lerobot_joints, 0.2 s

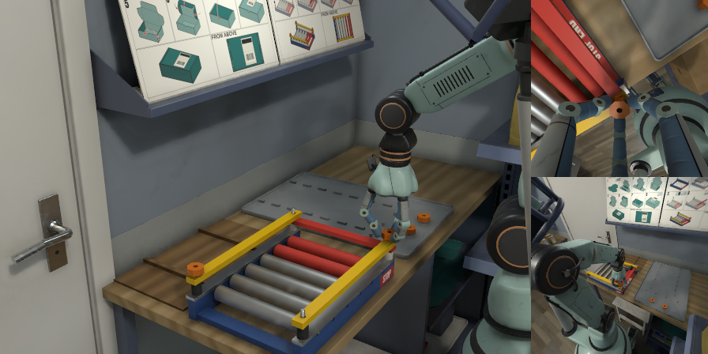R joints 2 -25 140 1 54 164, 209 -4 961, 0 1 -100, -97 -24 0, 26, tips 0 -21 146, 19 11 146, -18 11 146. Torso joints 166. Base. Camera -49 1118 1527, 40 -84 -37, -90 -43 -1
{"j1.pos": 1.7, "j2.pos": -25.4, "j3.pos": 140.0, "j4.pos": 0.9, "j5.pos": 54.2, "j6.pos": 163.9, "grip.pos": 18, "thumb_x.pos": 0.0, "thumb_y.pos": -21.0, "thumb_z.pos": 146.2, "index_x.pos": 18.6, "index_y.pos": 10.6, "index_z.pos": 146.5, "middle_x.pos": -17.7, "middle_y.pos": 10.7, "middle_z.pos": 146.1, "t1.pos": 165.5, "forward.pos": 0.0, "left.pos": 0.0, "turn_left.pos": 0.0}

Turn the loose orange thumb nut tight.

{"j1.pos": 1.7, "j2.pos": -25.3, "j3.pos": 140.0, "j4.pos": 0.9, "j5.pos": 54.2, "j6.pos": 165.4, "grip.pos": 21, "thumb_x.pos": 0.0, "thumb_y.pos": -24.0, "thumb_z.pos": 146.2, "index_x.pos": 21.6, "index_y.pos": 11.6, "index_z.pos": 146.5, "middle_x.pos": -20.7, "middle_y.pos": 12.7, "middle_z.pos": 146.1, "t1.pos": 165.5, "forward.pos": 0.1, "left.pos": 0.0, "turn_left.pos": 0.0}
